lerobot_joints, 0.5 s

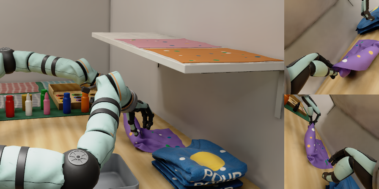R joints 100 40 -44 89 75 -83 58, 705 7 872, 23 14 -96, 83 49 27, 32, tips 13 17 104, 18 62 105, 4 61 106. L joints 116 83 -86 98 75 -41 58, 733 246 868, 36 -10 -93, -90 24 -37, 0, tips 14 -38 105, 18 -46 106, 4 -34 103. Torso joints 50. Base. Camera 327 -1025 1232, 33 91 -23, 94 -34 3
{"right_j1.pos": 99.7, "right_j2.pos": 39.5, "right_j3.pos": -44.0, "right_j4.pos": 89.1, "right_j5.pos": 74.6, "right_j6.pos": -83.5, "right_j7.pos": 57.9, "right_grip.pos": 39, "right_thumb_x.pos": 12.8, "right_thumb_y.pos": 17.2, "right_thumb_z.pos": 104.3, "right_index_x.pos": 17.8, "right_index_y.pos": 61.5, "right_index_z.pos": 105.5, "right_middle_x.pos": 3.6, "right_middle_y.pos": 61.2, "right_middle_z.pos": 105.5, "left_j1.pos": 116.1, "left_j2.pos": 82.6, "left_j3.pos": -85.9, "left_j4.pos": 98.4, "left_j5.pos": 74.9, "left_j6.pos": -41.3, "left_j7.pos": 58.0, "left_grip.pos": 0, "left_thumb_x.pos": 14.0, "left_thumb_y.pos": -38.4, "left_thumb_z.pos": 105.0, "left_index_x.pos": 18.5, "left_index_y.pos": -45.9, "left_index_z.pos": 106.4, "left_middle_x.pos": 4.0, "left_middle_y.pos": -34.1, "left_middle_z.pos": 103.0, "t1.pos": 50.2, "forward.pos": 0.0, "left.pos": 0.0, "turn_left.pos": 0.0}

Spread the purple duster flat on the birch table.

{"right_j1.pos": 103.2, "right_j2.pos": 29.8, "right_j3.pos": -46.7, "right_j4.pos": 72.6, "right_j5.pos": 66.8, "right_j6.pos": -78.3, "right_j7.pos": 56.3, "right_grip.pos": 39, "right_thumb_x.pos": 13.0, "right_thumb_y.pos": 16.8, "right_thumb_z.pos": 104.3, "right_index_x.pos": 17.7, "right_index_y.pos": 61.6, "right_index_z.pos": 105.4, "right_middle_x.pos": 3.6, "right_middle_y.pos": 60.7, "right_middle_z.pos": 105.2, "left_j1.pos": 116.1, "left_j2.pos": 84.3, "left_j3.pos": -87.0, "left_j4.pos": 101.1, "left_j5.pos": 76.3, "left_j6.pos": -42.6, "left_j7.pos": 58.2, "left_grip.pos": 0, "left_thumb_x.pos": 17.9, "left_thumb_y.pos": -74.0, "left_thumb_z.pos": 84.5, "left_index_x.pos": 15.6, "left_index_y.pos": -21.4, "left_index_z.pos": 93.6, "left_middle_x.pos": 5.0, "left_middle_y.pos": -27.1, "left_middle_z.pos": 97.8, "t1.pos": 51.1, "forward.pos": 0.0, "left.pos": 0.0, "turn_left.pos": 0.0}
